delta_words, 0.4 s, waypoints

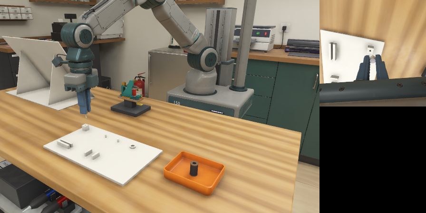R -233 273 683, 0 100 -1, 28 1 96, 11. Base. Camera 353, 0 36 93, 100 -1 0

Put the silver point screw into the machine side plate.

R right 80 up 85 away 102 ccw 9 close 11 B500500500
